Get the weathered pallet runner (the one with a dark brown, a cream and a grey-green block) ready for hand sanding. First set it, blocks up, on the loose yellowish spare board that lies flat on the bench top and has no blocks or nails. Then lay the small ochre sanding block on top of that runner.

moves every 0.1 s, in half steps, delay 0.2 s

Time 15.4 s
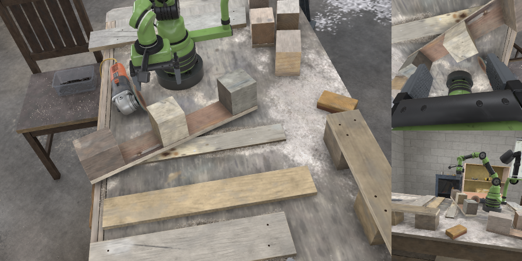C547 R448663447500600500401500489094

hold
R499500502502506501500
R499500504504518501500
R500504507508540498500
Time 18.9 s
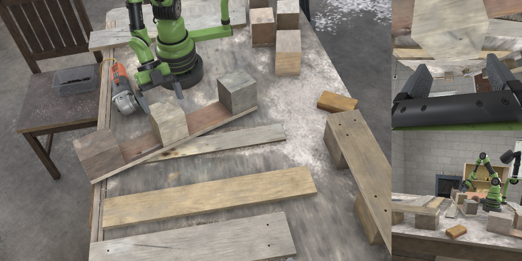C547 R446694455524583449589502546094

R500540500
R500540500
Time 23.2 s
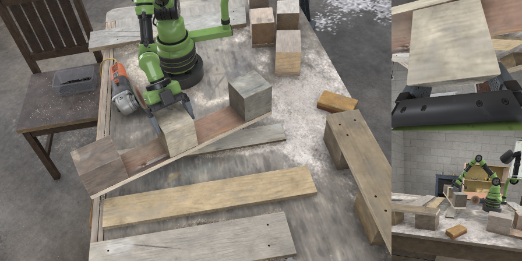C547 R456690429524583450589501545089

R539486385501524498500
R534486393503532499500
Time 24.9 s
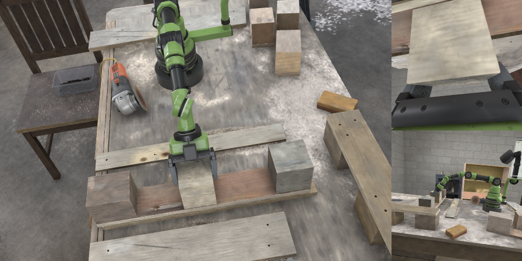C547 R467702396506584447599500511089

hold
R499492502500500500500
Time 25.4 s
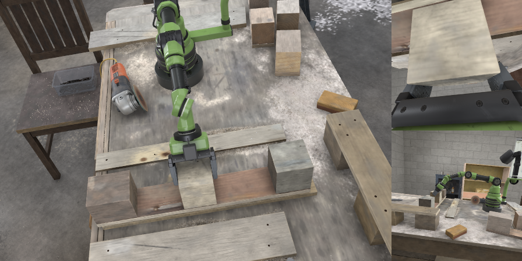C547 R467702396506584447599500511089

R499492502500500500510
R501500498
R500502500
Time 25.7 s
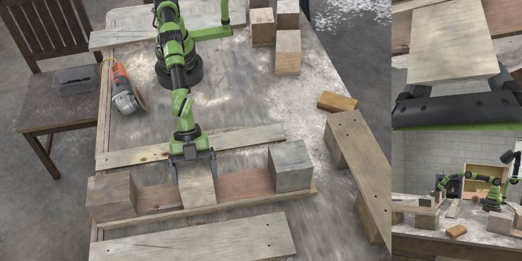C547 R467702396506584447599500511089

hold
hold
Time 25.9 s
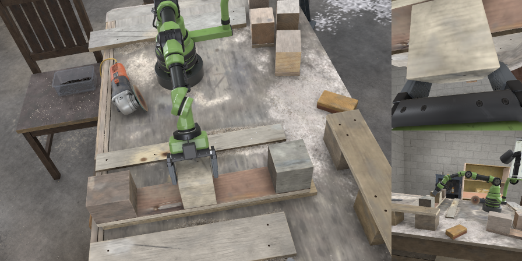C547 R467701396506584446599500511094

hold
hold
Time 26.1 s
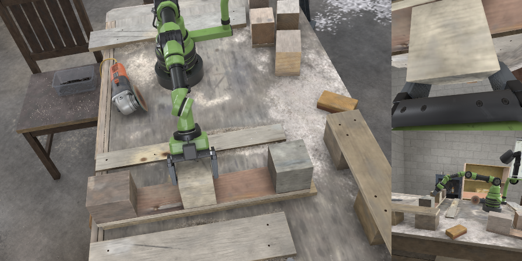C547 R467702396506584446599500511094

hold
hold
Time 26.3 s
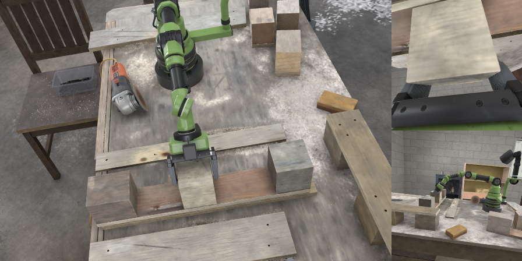C547 R467702396506584446599500511094

R502490501
R503474499
R503428499
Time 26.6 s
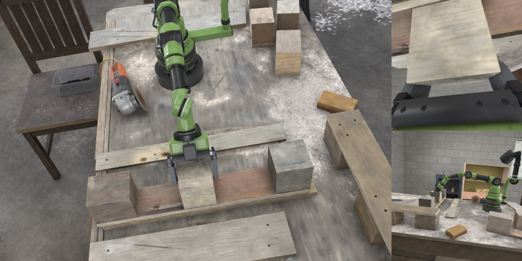C547 R467702396506584447599500511094

R505388503499496502500
R529384521498474513500
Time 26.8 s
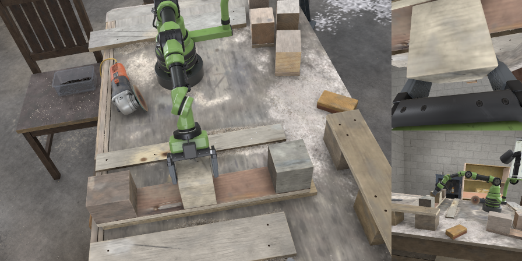C547 R468698396506584447599500511094

R557406542495448526500
R587442564494422539500
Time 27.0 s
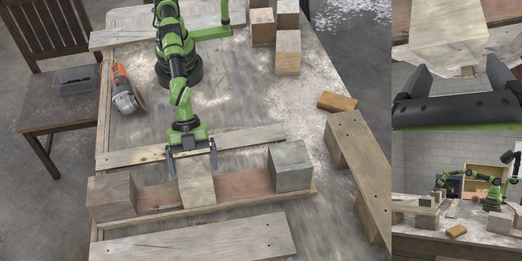C547 R469688396506584446599502515094

R608470580490402548500
R620488590487390553500
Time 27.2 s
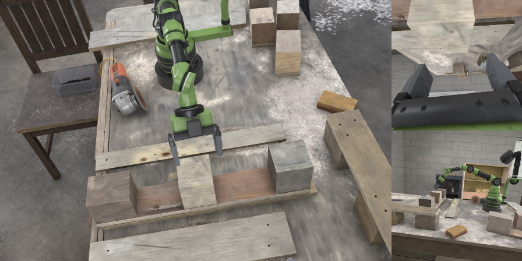C547 R475682401509584446594512533094

R626498596483382556500
R628500597480380556500
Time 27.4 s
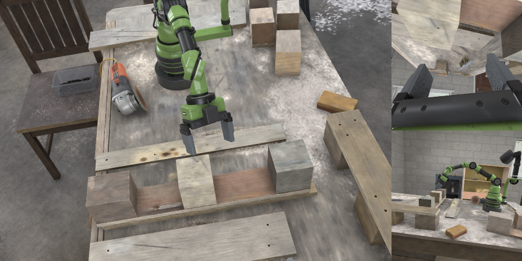C547 R484680408512584447577526558094

R626502596478380555500
R627502594477380554500
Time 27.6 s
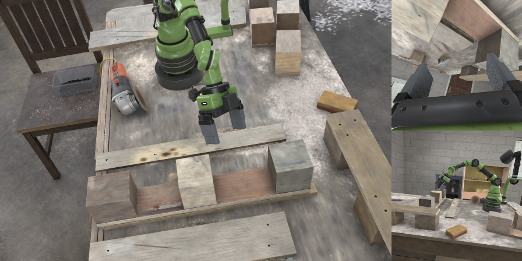C547 R495680415517583447549540578094

R627502594475380553500
R627502594473380552500
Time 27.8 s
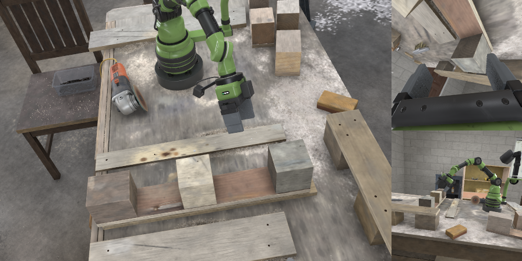C547 R505680423521583448514550586094

R627502594469380551500
R627506594467380550500
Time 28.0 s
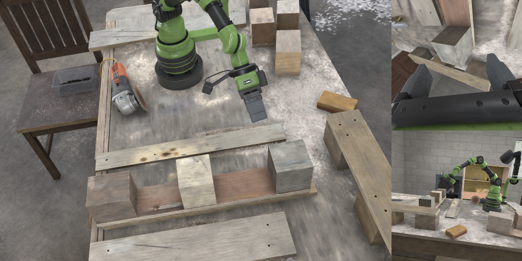C547 R515680431526583450478555581094

R627510594464380548500
R627518594462380547500
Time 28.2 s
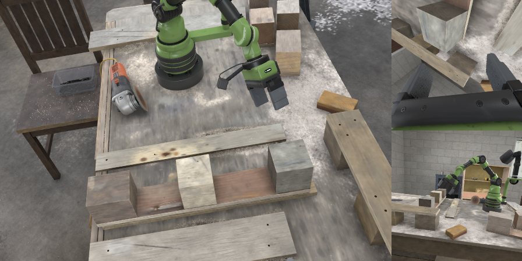C547 R525681438530582452446556563094

R629526596461380546500
R629540596459380545500
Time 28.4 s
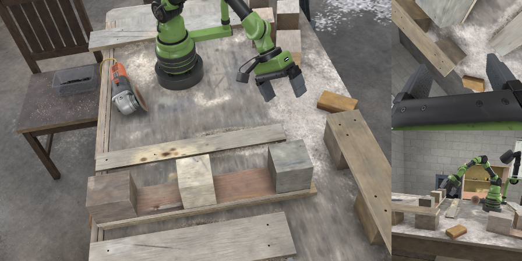C547 R535682446535582455422552535094

R628552597457380541500
R626568596455382540500
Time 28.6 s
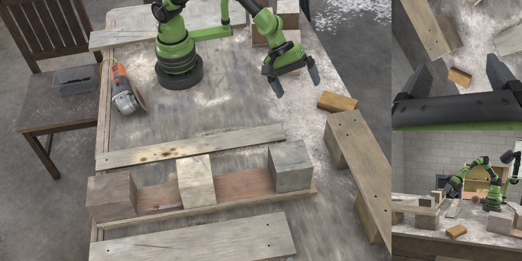C547 R545684453539582458410543501094

R624584595453386536500
R614600589455398533500
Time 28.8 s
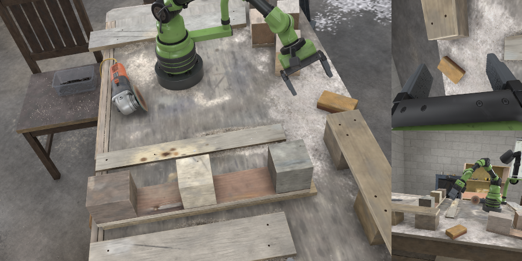C547 R555689461543582461411531467094

R600612577461410527500
R573608557471434519500
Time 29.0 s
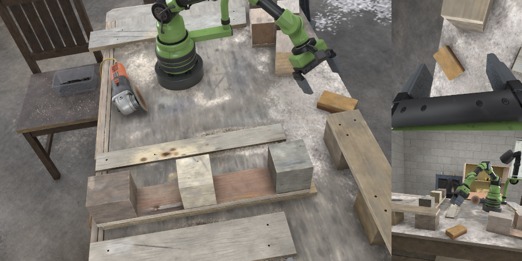C547 R565696468546581464423516438094

R545596537481458511500
R523570520490478505500
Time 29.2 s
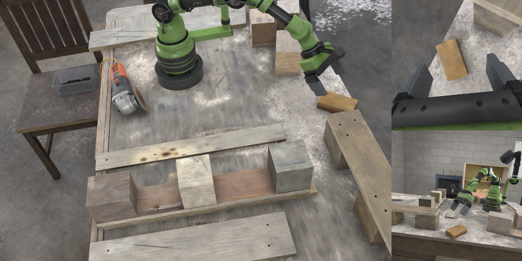C547 R572705473548581467438505422094

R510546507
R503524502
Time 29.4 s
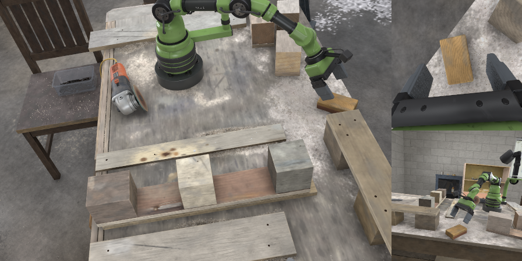C547 R575712476549581467445500417094

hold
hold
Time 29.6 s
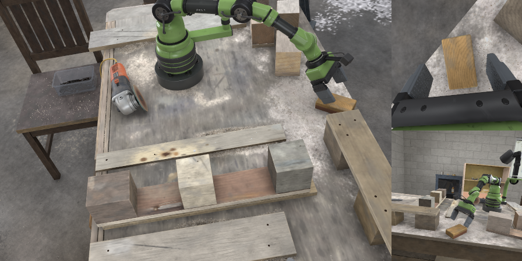C547 R575714476549581468445500416094

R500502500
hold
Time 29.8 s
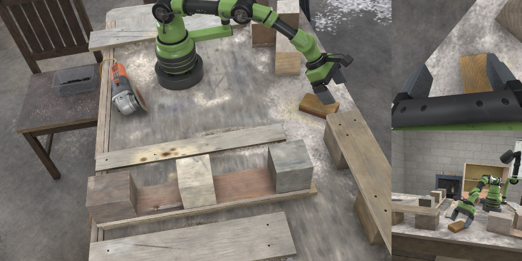C547 R575714476549581468445500416094

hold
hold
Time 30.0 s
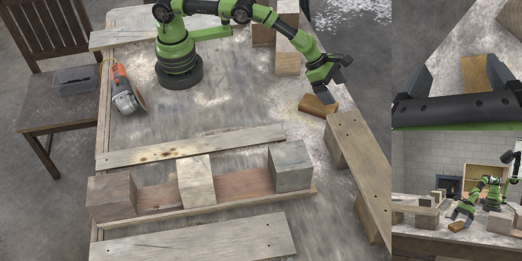C547 R575715476549581468445500416094

R489500498503500502500
R478500497504500505500
R456500495508502510500
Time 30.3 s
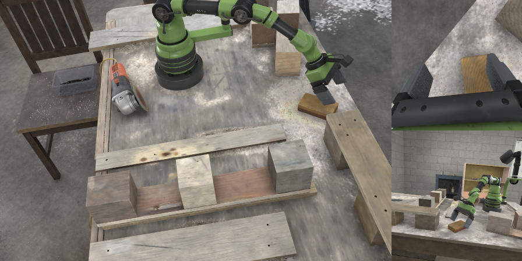C547 R575715476549581468445500416094

R441502492510502514500
R436502492511502517500
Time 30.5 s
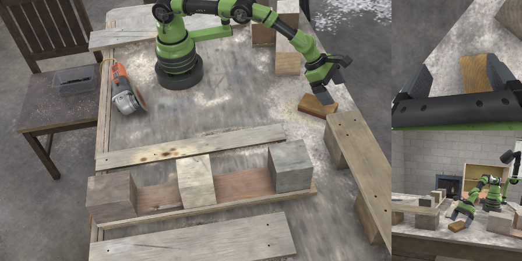C547 R573715476548582469445500416094

R442502493510500514500
R457502496
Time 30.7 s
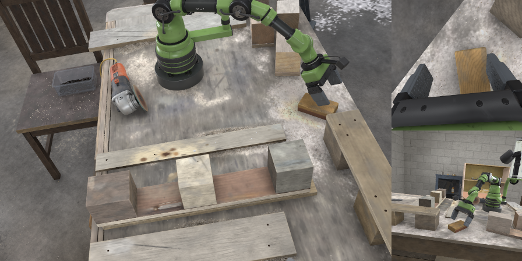C547 R568715475544585471445500417094

R473502497503500507500
R487500498
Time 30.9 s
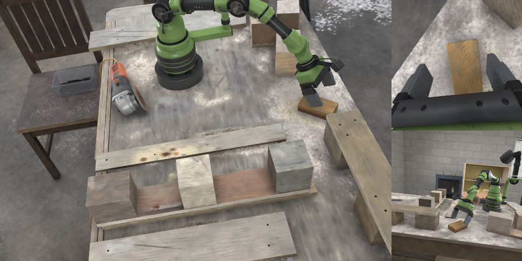C547 R563715474541587473445501417094

R494500498501502503500
hold
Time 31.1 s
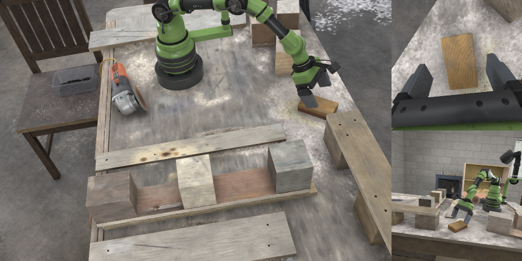C547 R561715474540588474445500417094

hold
hold
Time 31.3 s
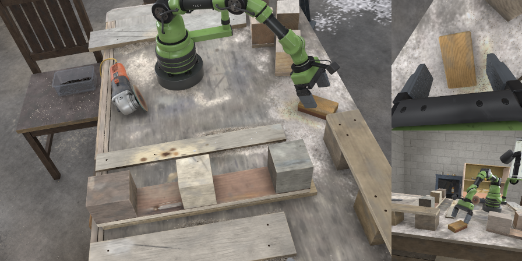C547 R561715474539588474444500417094

R499508502
R497518501
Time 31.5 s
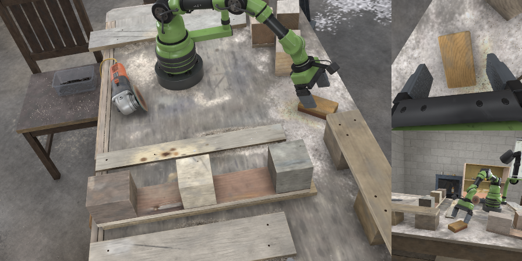C547 R561715474539588474444500417094

R497528501
R497534501
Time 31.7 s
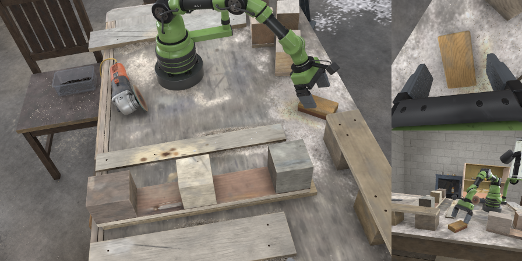C547 R561717474539588474444500417094

R498538499
R500538500
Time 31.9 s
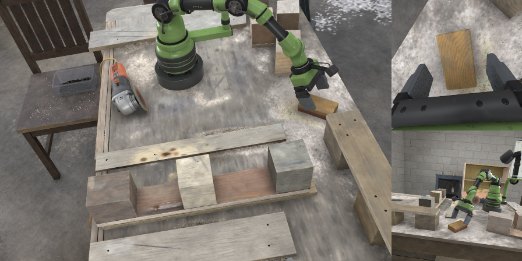C547 R561719474539588474444500417094

R500532500
R500524500
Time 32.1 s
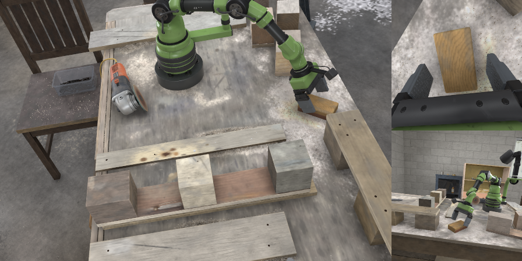C547 R560722474539588474444500417094

hold
hold
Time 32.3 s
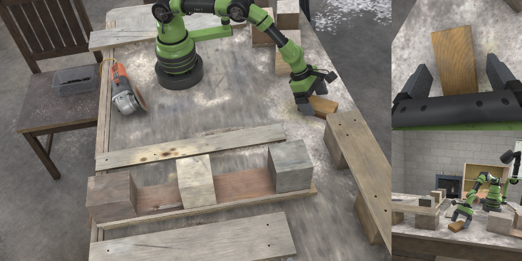C547 R561724474539588474444500417094

hold
R500502500500500500460
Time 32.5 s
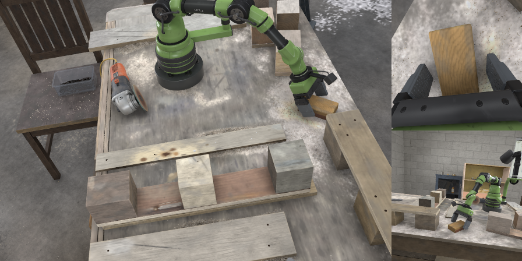C547 R560725474539588474444500417094

R500500500500500500460
R500500500500500500460
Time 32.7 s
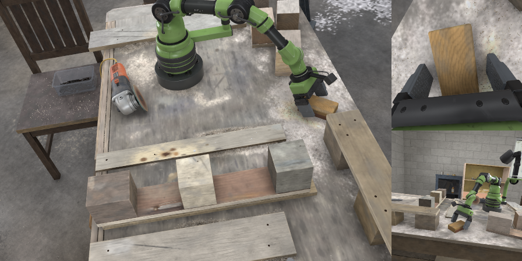C547 R560725474539588474444500417072

R500500500500500500460
R500500500500500500490
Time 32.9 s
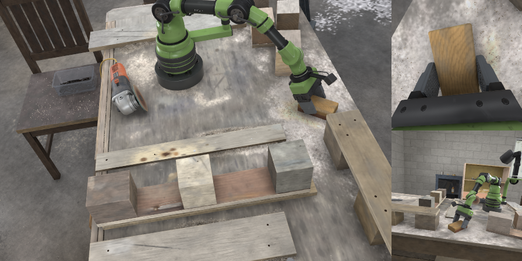C547 R560725474539588474444500417063

R500500500500500500490
R500500500500500500490
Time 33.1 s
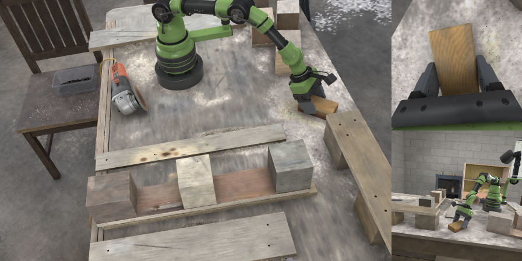C547 R560725474539588474444500417063

hold
hold
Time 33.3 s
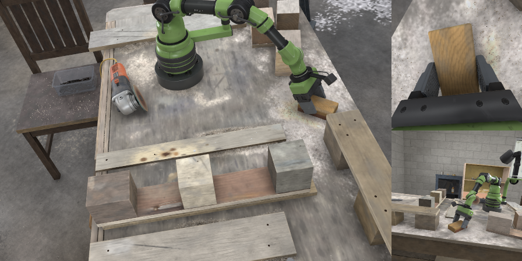C547 R560725474539588474444500417063

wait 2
R500494500
R500484500
R500460500
R500440500
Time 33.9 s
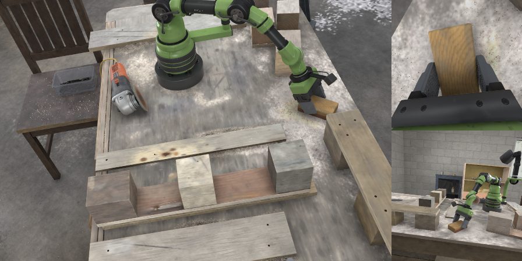C547 R560724474539588474444500417063

R500434500
R500442500
